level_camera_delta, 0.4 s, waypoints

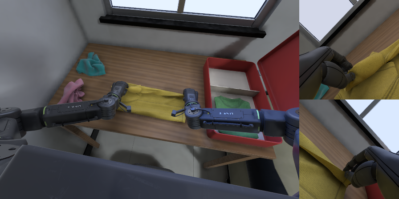R 186 579 380, 9 87 48, 9 -49 87, 0, tips 13 43 100, 18 51 106, 2 48 105, -11 42 103, -23 44 92. L -125 559 406, 8 87 48, -15 48 -86, 0, tips 14 -40 102, 18 -50 105, 4 -46 104, -11 -44 102, -23 -44 92. Base. Head 10 58. Camera 611, 0 85 53, 100 0 0

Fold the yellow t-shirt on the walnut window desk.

R499505494502500499500t505525482i499477490m502489495r500500500l500500500 L497516484501500500500t501486493i499513495m500503499l500500500 B500500500 E499500
